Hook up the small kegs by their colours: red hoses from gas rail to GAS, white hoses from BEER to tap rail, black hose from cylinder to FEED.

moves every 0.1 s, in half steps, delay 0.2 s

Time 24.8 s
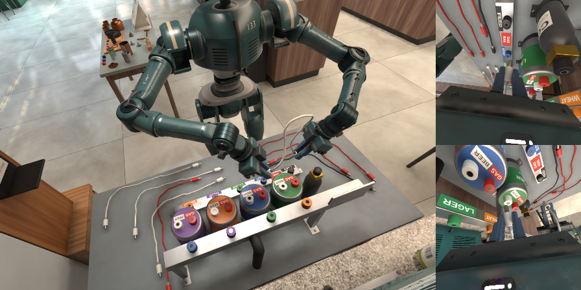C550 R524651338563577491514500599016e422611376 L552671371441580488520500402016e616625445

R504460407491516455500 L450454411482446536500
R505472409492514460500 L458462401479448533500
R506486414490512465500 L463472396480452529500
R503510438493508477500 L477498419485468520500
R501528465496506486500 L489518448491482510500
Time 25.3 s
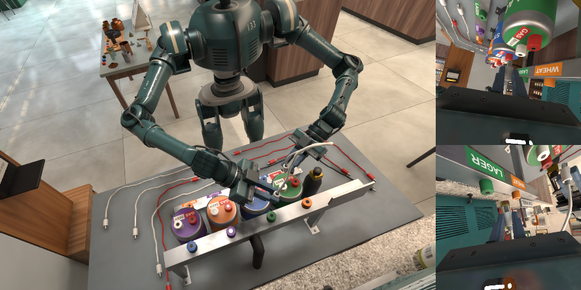C550 R525642313585547477526500597016e424620378 L538660347434554447563501422016e610632442

R500522485 L500520475
R501508496 L500508492
hold
hold
hold
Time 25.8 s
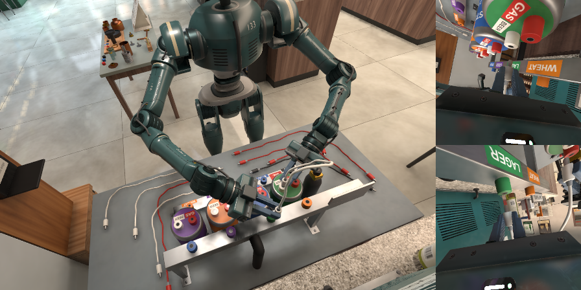C550 R524646308587541474528500596016e427625379 L537662340437549440569501428016e606635439

hold
hold
R492506506498500499500 L505508510498500499500
R484514510499500497500 L509516518
R482518509 L507520519497500501500
R489516507 L505518512e507502513
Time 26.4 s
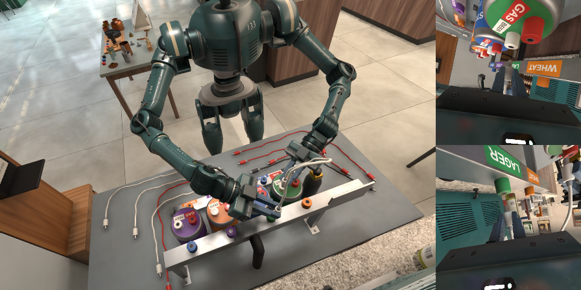C550 R524647309587541474528501596016e425626380 L537663341437549440569500427016e607636441

R495514503 L503516505e503500505
R497512501 L502512501
R502512501 L498510499
R504512499 L496510499
R504512499 L498512499
